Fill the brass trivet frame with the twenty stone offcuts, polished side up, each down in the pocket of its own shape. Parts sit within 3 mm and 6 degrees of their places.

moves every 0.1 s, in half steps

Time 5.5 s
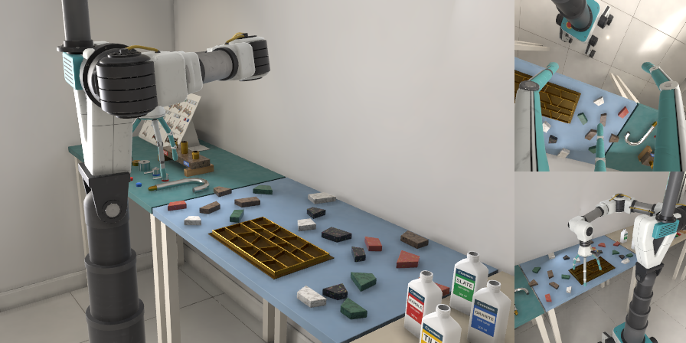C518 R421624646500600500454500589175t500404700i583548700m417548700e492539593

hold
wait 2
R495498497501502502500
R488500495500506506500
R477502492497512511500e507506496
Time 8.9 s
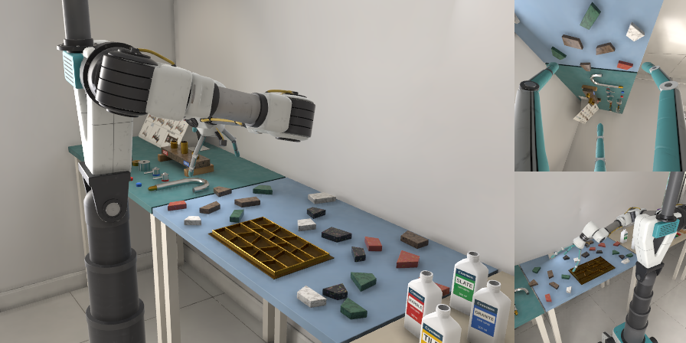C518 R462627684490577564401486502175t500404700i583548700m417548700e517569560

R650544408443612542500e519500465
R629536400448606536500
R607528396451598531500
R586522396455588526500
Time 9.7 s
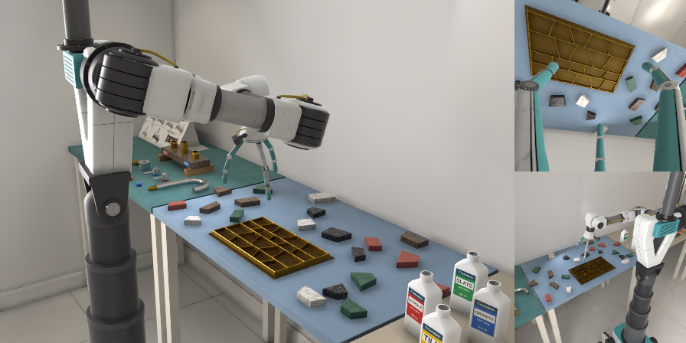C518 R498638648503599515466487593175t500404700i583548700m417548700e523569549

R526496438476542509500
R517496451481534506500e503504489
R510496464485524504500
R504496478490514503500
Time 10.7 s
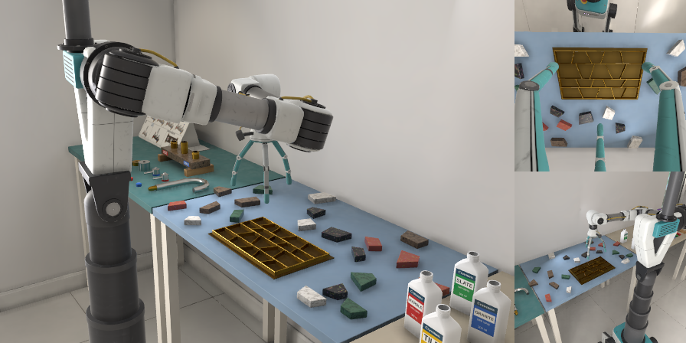C518 R503638636500600500490500600175t500404700i583548700m417548700e524569546

R494498502
hold
hold
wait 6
R500496494500502500500t500502500i499499500m501499500
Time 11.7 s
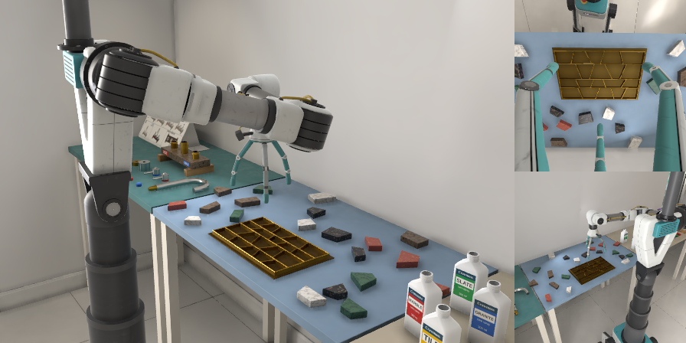C518 R502638636500600500490500600175t500404700i583548700m417548700e524569546

R506496479499506498500t500507500i494497500m506497500
R520496446499512498500t500512500i490494500m510494500
R533500413500518500500t500511500i490494500m510494500
R545506383500522500500t500511500i490495500m509495500
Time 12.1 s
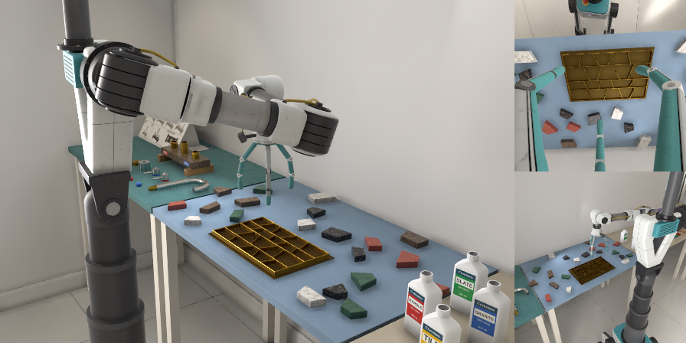C518 R506638626500600500497500600151t500418700i571541700m429541700e526570539

R551516366498526501500t500511500i490495500m510495500
R553532360498526501500t500511500i491495500m509495500
R552548358498528501500t500511500i491494500m509494500
R552564358498528501500t500511500i491494500m509494500
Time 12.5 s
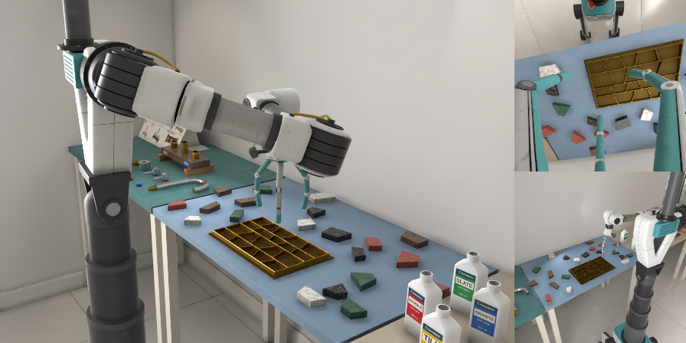C518 R516644602500600500513500599122t500433700i559534700m441534700e529573515

R552574358498528499500t500511500i490494500m510494500e482516353
R552584358498528499500t500511500i490494500m510495500e474510355
R551588360499528498500t500511500i490494500m510495500
R549588367500526500500t500503500i496498500m505498500
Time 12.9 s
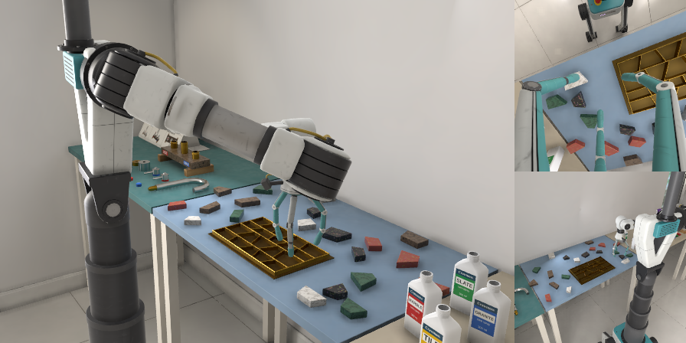C518 R525658578500600500529500596093t500448700i546526700m454527700e525575490

R546584378500522500500t500515498i481489498m520489498
R534576409499516498500t500503500i497499500m503498500
R521566444499510498500t500510499i488493499m511493499
R507550475t500495501i507504501m493504501
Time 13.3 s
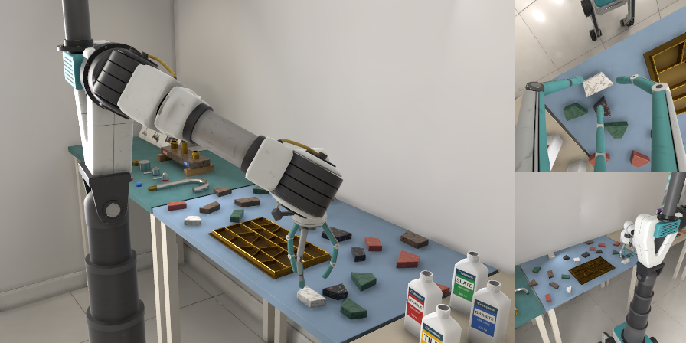C518 R531671563500600500538500592069t500457699i535520699m465520699e519577475

R500534494m494503500
R498518501
Rt500498500
hold
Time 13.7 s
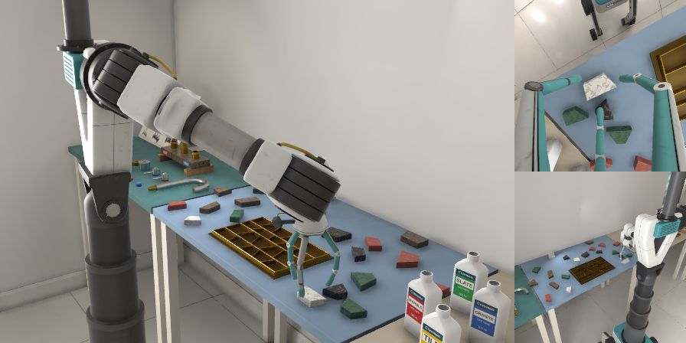C518 R531675562500600500538500592085t500451700i542525700m457525699e518579475

hold
R496502501500502500500t500503500i498499500m503499500
R496508501t500505500i496498500m504498500
R496518501t500505500m504497500
R496524501t500505500i496497500m504497500
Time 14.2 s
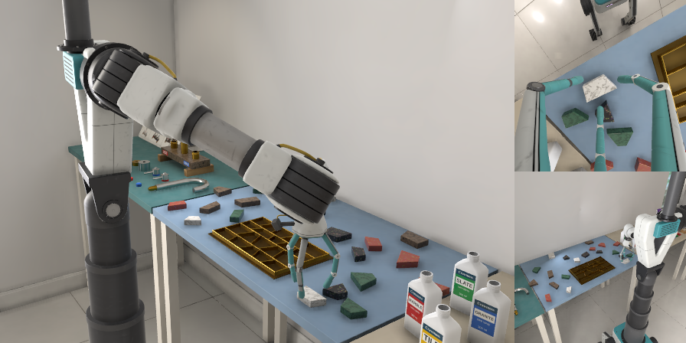C518 R531677562500600500539500592076t500456700i539523700m461522699e518580475

R496526501t500505500i496497500m504498500
R498524501t500505500i495497500m504498500
R498518501t500505500i495497500m504498500
R498512501t500505500i495497500m504498500
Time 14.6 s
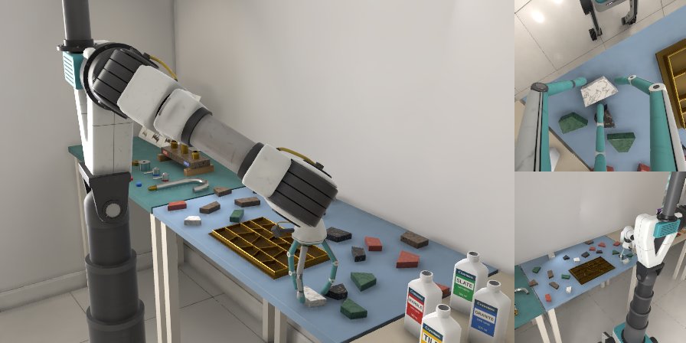C518 R531681562500600500539500592063t500463700i533519700m466519699e517582476

Rt500506500i495497500m504498500
Rt500506500i495497500m504498500
Rt500506500i495497500m504497500
Rt500506500i494497500m504497500
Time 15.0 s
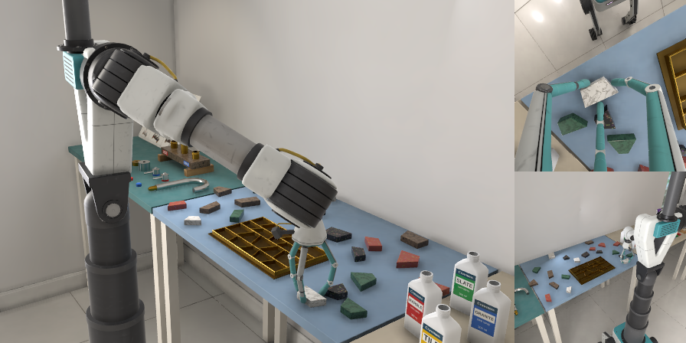C518 R531682562500600500539500592049t500470700i527515700m471517700e517582476

Rt500506500i494497500m504497500
Rt500501499i498499499m505498500
Rt500502499i497498499m502499500
Rt500507498i491495497m508495498
Rt500513497i485492496m513492496
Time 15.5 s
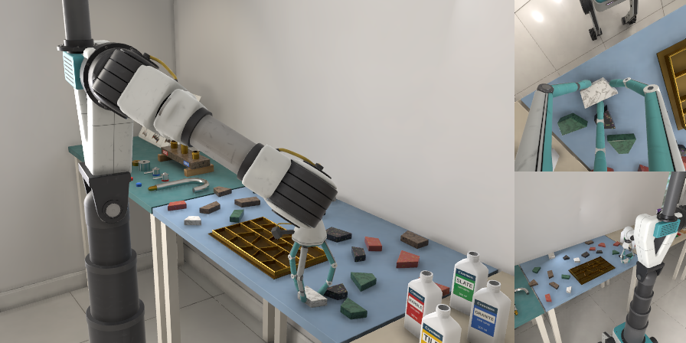C518 R531682563500600500539500592043t500473699i524513700m474515700e517582476

Rt500515496i483490494m517489494
Ri484491495
R498494501t500513497
R496480501m517489495
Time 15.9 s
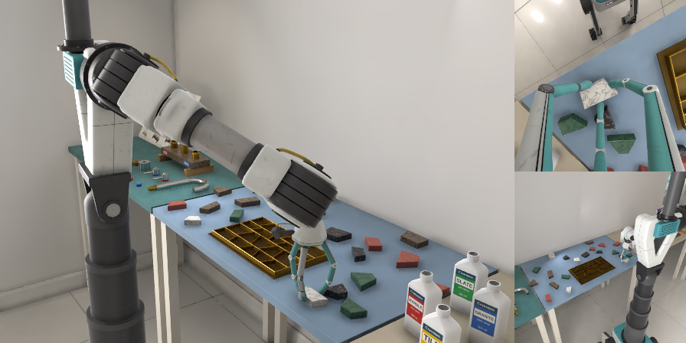C518 R531682562500600500539500592040t500475699i522513699m474515699e517582476

R496462501
R492444509e509474495
R484436523e514476506
R462444557e519492538
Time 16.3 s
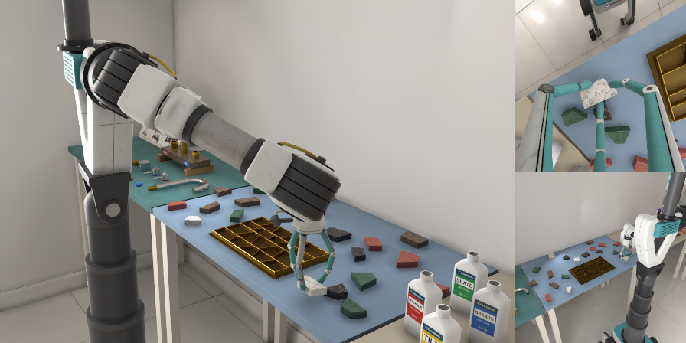C518 R530673565501600500539500592040t500475699i521512699m474515699e518579476

R440458593e523514572
R420474626
R411486643t500512497i485492496m517488495
R405494651
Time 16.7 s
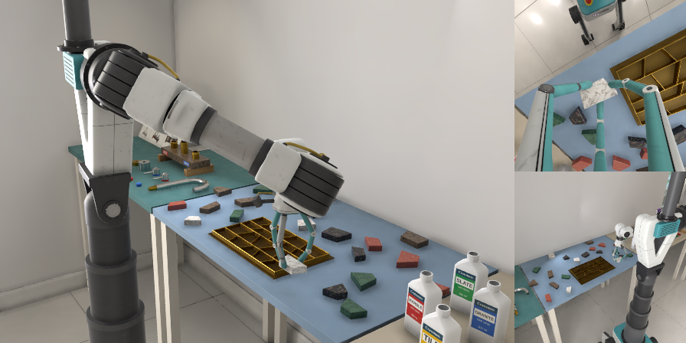C518 R517669585500600500539500592040t500475699i521513699m474515699e522583492

R405498651
R404498649e490536651
R404500649e480528654
R404500649e470524655
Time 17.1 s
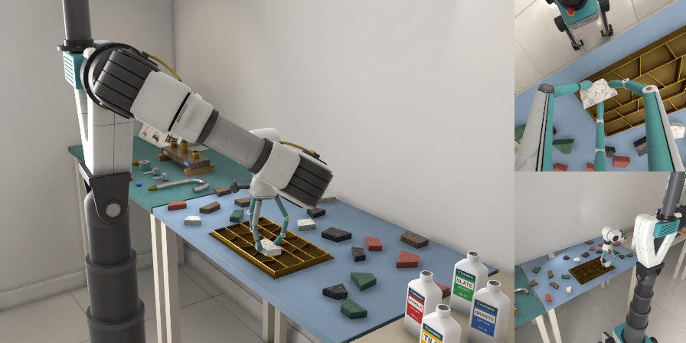C518 R501670610500600499539501592040t500475699i521513699m474515699e521590519

R404504649e457524652
R408508642e450520644
R417512629m517487494e446514628
R438514593
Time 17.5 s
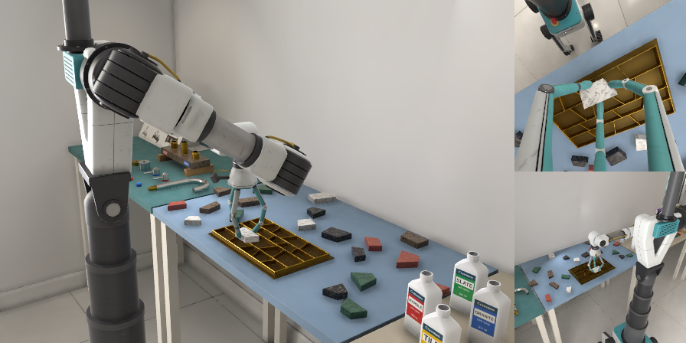C518 R486671634500600499539501592040t500475699i521513699m474514699e513594544

R461514559
R483514526
hold
R498504501
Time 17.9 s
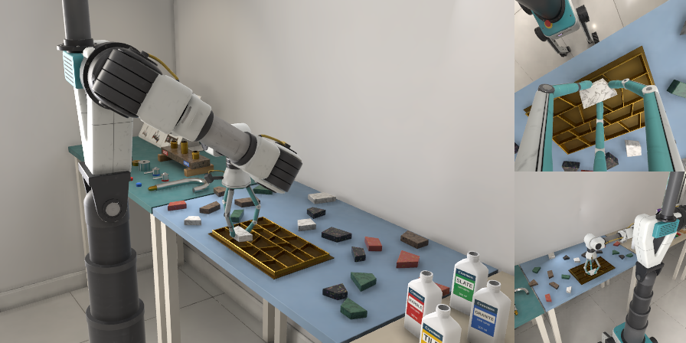C518 R483674639500600499539500592040t500475699i521513699m473514699e508595551

hold
hold
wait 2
R494502502500498500500
R492506502500494500500i487492496m517489494
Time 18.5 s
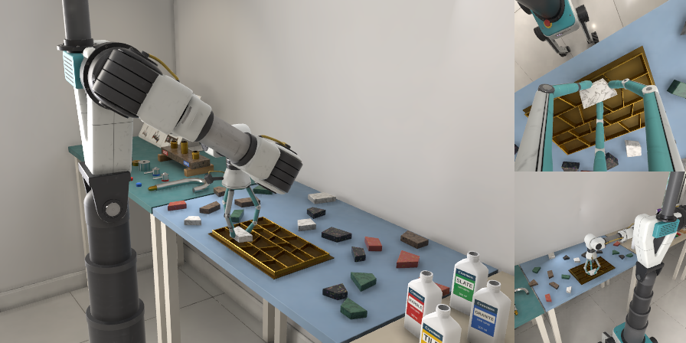C518 R483674639500600500539500592040t500475699i521513699m473514699e508595551

R492508502
R494510502
R496510501t499512497m518488494
R496510501
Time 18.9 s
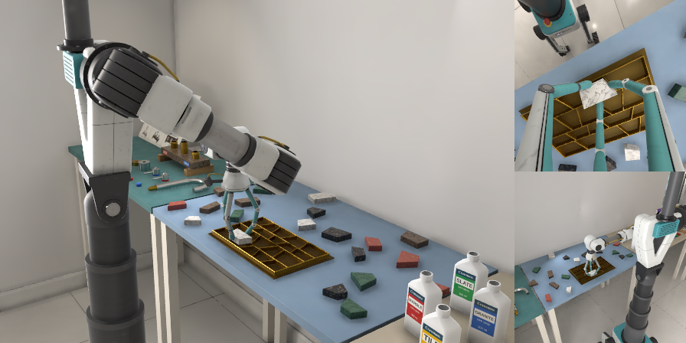C518 R483676639500600500537500593040t500475699i521513699m473514699e508596552

R496510501
R496510499
R498510499
R498510501t499513497i488493496
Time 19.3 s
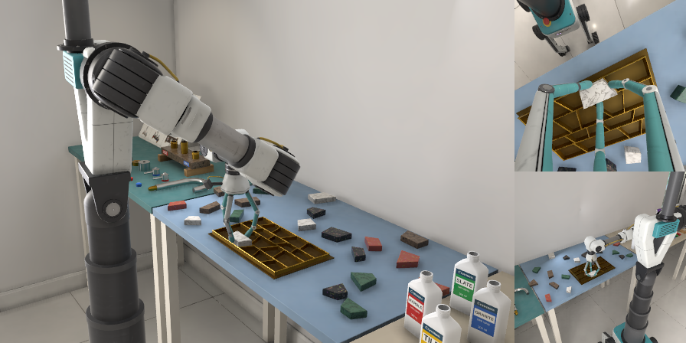C518 R482678639500600500537500593040t500475699i521512699m473514699e507597551

R498510501
R496512501
hold
R498496501
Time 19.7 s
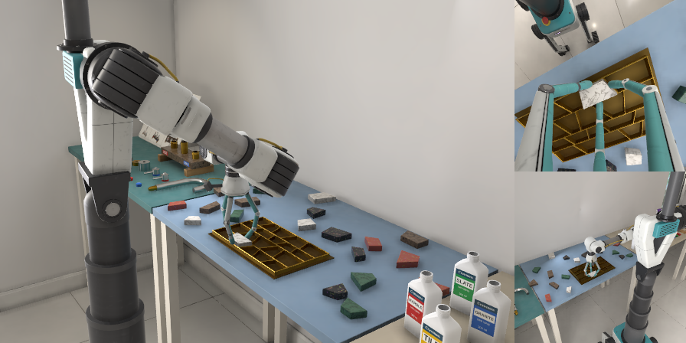C518 R482680639501600500537500593040t500475699i521512699m473514698e506597551

R498496501
hold
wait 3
R496500501t499509498i493495498m511493497
Rt500502500i498499500m503498500
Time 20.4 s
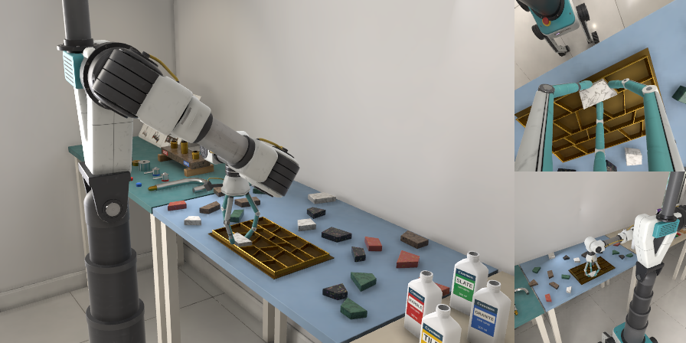C518 R482680639500600500537500593040t500475699i521512699m473514699e507597551

Rt500499500i501500500m499500500
Rt500499500i501501500m499501500
Rt500499500i502501500m498501500
R498496501t500498500i502502500m498501500
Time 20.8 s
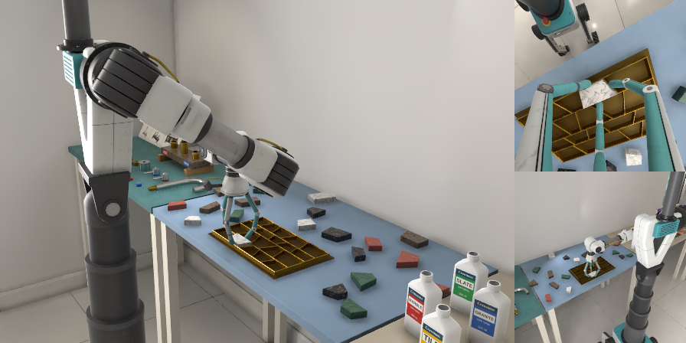C518 R482680639500600500537500593044t500472700i522513699m472515698e506597551

R498486501t500492500i508504500m493504501
R500474500t500488500i511506500m489507501
R507462494i509505500m493505501
R516458483i505503500m498502500
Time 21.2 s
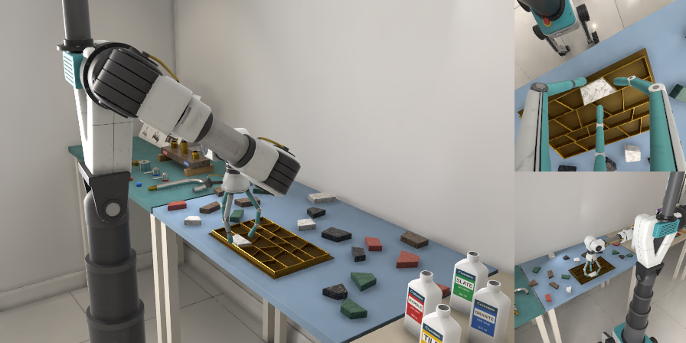C518 R483676639500600500537500593067t500461700i533519699m462521700e508596551

R539464455500502500500m502499500
R568472426498504501500m503499500
R592482400498506501500
R607490388500506500500e552476379
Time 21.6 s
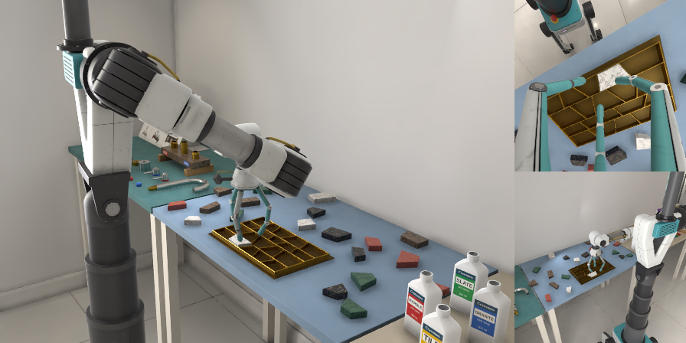C518 R490672631500600500538500593068t500460700i535520699m464521700e514594540

R611496382500508500500e547474369
R613498380500508500500e539470370
R611498380498508501500e529470373
R611498380498508501500e520468377
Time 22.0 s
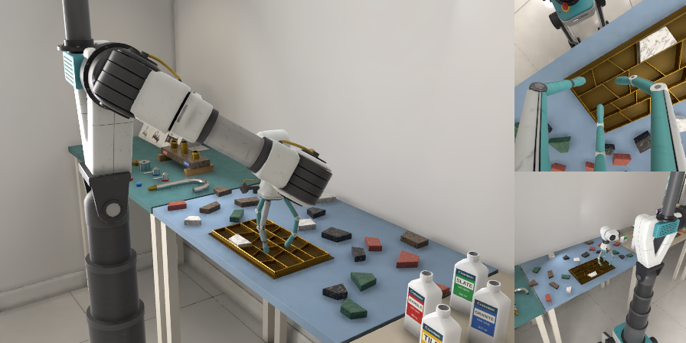C518 R512671608500600500542500591068t500460700i535520699m465520700e521589517

R613496381499508498500e513466382
R613498380499508498500e508462385
R613500380499506498500
R611502382498506501500
